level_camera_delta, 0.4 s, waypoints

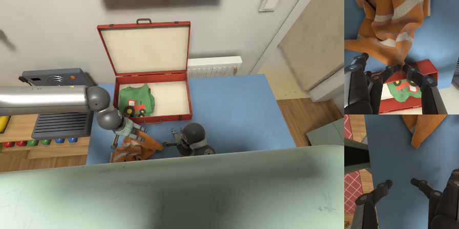R 41 724 162, -14 99 -3, -17 1 99, 40, tips 0 -30 145, 23 103 129, 0 28 147, -23 103 129. L -209 692 253, -1 98 18, -96 -6 28, 2, tips 0 11 145, 23 -79 145, 0 -8 147, -23 -78 145. Base. Head -5 64. Camera 805, 0 90 44, 100 0 0

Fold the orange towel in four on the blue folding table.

R500500500500500500499t500500500i500499501m500500500r500499500 L482456501517487499498t500483493i500501500m500525487r500500500 B500500500
